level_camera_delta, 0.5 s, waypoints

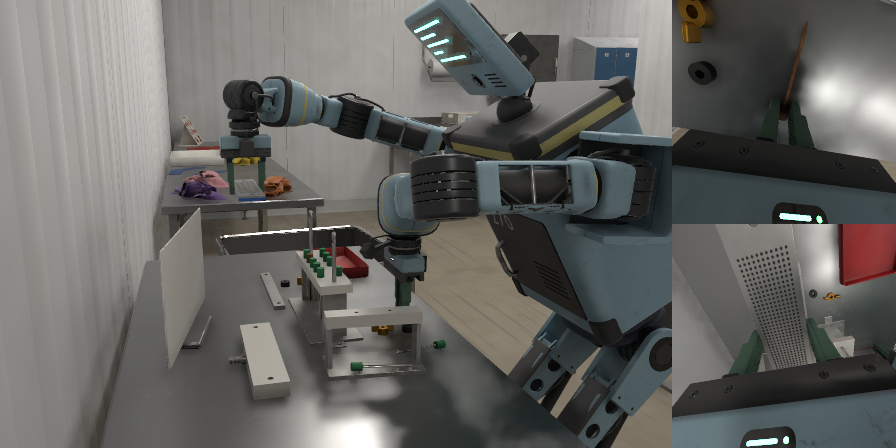R -206 213 1348, -1 100 1, 97 0 24, 56. L 134 436 1165, 0 100 1, -24 -1 97, 13. Base. Camera 449, 0 22 98, 100 1 0

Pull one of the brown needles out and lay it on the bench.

R500499500500500500490 L500500500500500500515 B500500500
